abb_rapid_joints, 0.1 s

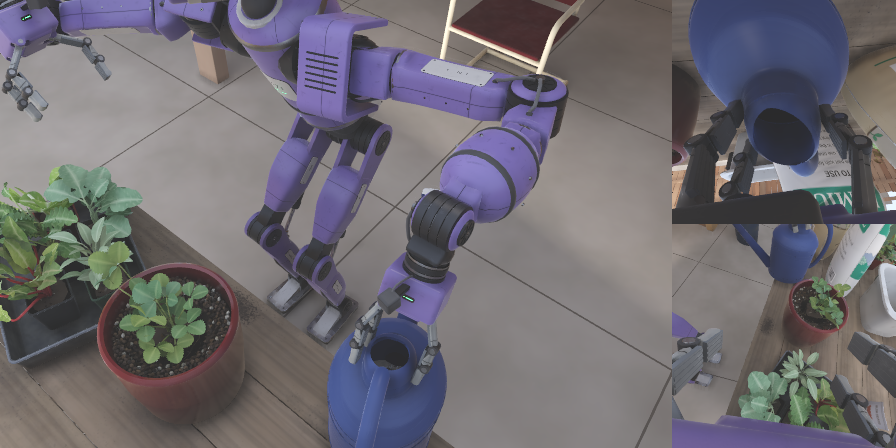R joints 86 71 -10 111 -57 89 -27, 489 -86 478, -1 74 -67, 100 8 6, 128. L joints -41 84 73 104 -87 66 11, 458 595 289, 46 7 -89, -16 99 -1, 84. Torso joints 400. Camera 822 782 1102, -49 -40 -77, -64 77 0
T_ROB_R: MoveAbsJ [86.2,70.9,-10.5,110.8,-57.3,89.3,-27.0], vmax, fine, tool0;
T_ROB_R: g_MoveTo 127.9;
T_ROB_L: MoveAbsJ [-41.0,83.6,72.5,104.5,-87.1,66.2,11.3], vmax, fine, tool0;
T_ROB_L: g_MoveTo 84.0;
Set_torso [400.1];

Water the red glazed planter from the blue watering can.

T_ROB_L: MoveAbsJ [-42.2,84.3,73.2,107.0,-92.6,66.5,24.4], vmax, fine, tool0;
T_ROB_L: g_MoveTo 74.7;
